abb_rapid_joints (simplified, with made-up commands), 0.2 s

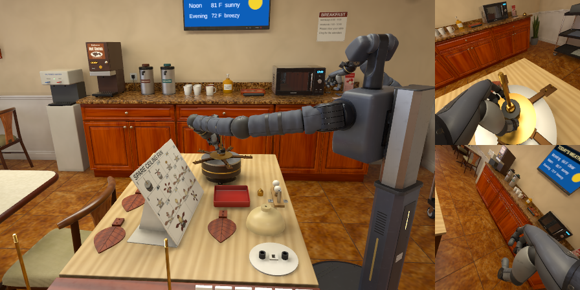R joints 74 70 -36 112 71 -90 32, 521 -370 1173, 17 0 -99, 99 0 17, 16, tips 18 25 107, 17 69 108, 7 44 74, -10 40 66, -22 39 60. L joints 74 44 -72 38 122 -84 -51, 612 358 915, -33 -30 -89, -67 74 0, 29, tips 16 -16 125, 16 -74 125, 7 -45 63, -10 -43 56, -22 -42 51. Torso joints 672. Base. Camera -645 1157 1437, 81 -50 -32, -53 -85 -1
T_ROB_R: MoveAbsJ [74.0,70.5,-36.0,111.6,71.2,-89.6,31.7], v10, fine, tool0;
T_ROB_R: g_MoveTo 16.4;
T_ROB_R: Set_thumb [17.6,25.1,107.0];
T_ROB_R: Set_index [17.2,69.2,107.8];
T_ROB_R: Set_middle [6.6,43.8,73.7];
T_ROB_R: Set_ring [-9.9,40.1,65.8];
T_ROB_R: Set_little [-21.6,39.1,59.5];
T_ROB_L: MoveAbsJ [74.5,44.2,-72.0,37.6,122.1,-84.2,-50.8], v10, fine, tool0;
T_ROB_L: g_MoveTo 28.7;
T_ROB_L: Set_thumb [16.4,-16.0,124.7];
T_ROB_L: Set_index [15.9,-74.3,125.2];
T_ROB_L: Set_middle [6.6,-45.2,62.6];
T_ROB_L: Set_ring [-10.0,-42.8,56.0];
T_ROB_L: Set_little [-21.9,-41.6,50.7];
Set_torso [672.2];
Set_base [0.0,0.0,0.0];

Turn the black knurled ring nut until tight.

T_ROB_R: MoveAbsJ [73.9,70.7,-35.9,111.7,71.2,-89.5,31.7], v10, fine, tool0;
T_ROB_R: g_MoveTo 16.5;
T_ROB_R: Set_thumb [17.9,24.4,106.2];
T_ROB_R: Set_index [18.0,69.5,107.6];
T_ROB_R: Set_middle [6.6,43.9,73.3];
T_ROB_R: Set_ring [-9.9,40.1,66.0];
T_ROB_R: Set_little [-21.4,39.1,59.5];
T_ROB_L: MoveAbsJ [70.8,54.8,-72.1,56.9,121.5,-67.7,-32.0], v400, fine, tool0;
T_ROB_L: g_MoveTo 32.8;
T_ROB_L: Set_thumb [16.5,-13.1,124.7];
T_ROB_L: Set_index [15.9,-78.8,125.2];
T_ROB_L: Set_middle [6.6,-44.7,63.6];
T_ROB_L: Set_ring [-10.0,-42.4,57.0];
T_ROB_L: Set_little [-21.5,-41.7,50.6];
